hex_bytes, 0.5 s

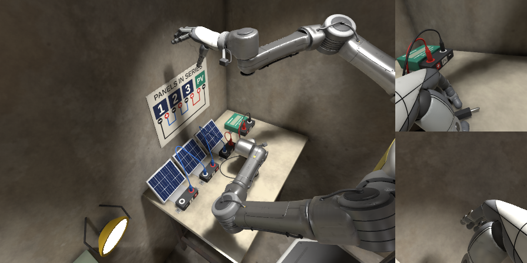R -72 320 807, -60 66 45, -61 -74 28, 104, tips 9 -10 133, 25 112 135, 7 113 135, -11 113 131. L 242 911 812, 46 89 3, 5 0 -100, 13, tips 16 -30 122, 18 -72 123, 7 -47 80, -11 -44 71. Base. Camera 915, -7 66 75, 99 10 0

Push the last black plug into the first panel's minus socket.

7FD800805800800800000800800800800800800800800800800800800800800800800800800F7F8127B180180C866808800800800800800800800800800
